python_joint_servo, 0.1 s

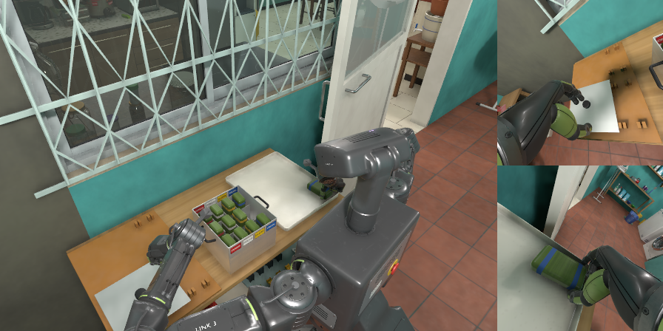R joints 88 75 -123 112 45 -83 147, 364 -478 28, 11 0 -99, -4 -100 0, 38, tips 15 10 124, 15 83 126, 6 44 74, -10 41 66, -21 39 59. L joints 96 71 -93 131 56 -83 79, 432 282 218, 1 0 -100, -96 -28 -2, 50, tips 15 -14 124, 24 -79 125, 7 -79 125, -10 -40 66, -22 -39 60. Torso joints 337. Base. Camera -184 574 1089, 55 -56 -62, -72 -70 -1
right.servo_j([1.530, 1.312, -2.145, 1.961, 0.784, -1.456, 2.558])
right.gripper.move(0.038)
right.move_thumb(0.015, 0.010, 0.124)
right.move_index(0.015, 0.083, 0.126)
right.move_middle(0.006, 0.044, 0.074)
right.move_ring(-0.010, 0.041, 0.066)
right.move_little(-0.021, 0.039, 0.059)
left.servo_j([1.677, 1.234, -1.622, 2.294, 0.981, -1.443, 1.384])
left.gripper.move(0.050)
left.move_thumb(0.015, -0.014, 0.124)
left.move_index(0.024, -0.079, 0.125)
left.move_middle(0.007, -0.079, 0.125)
left.move_ring(-0.010, -0.040, 0.066)
left.move_little(-0.022, -0.039, 0.060)
torso.move(0.337)
base.move(0.000, 0.000, 0.000)

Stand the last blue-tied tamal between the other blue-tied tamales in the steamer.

right.servo_j([1.526, 1.308, -2.145, 1.955, 0.783, -1.451, 2.561])
right.move_thumb(0.015, 0.011, 0.124)
right.move_little(-0.021, 0.039, 0.060)
left.move_little(-0.021, -0.039, 0.059)
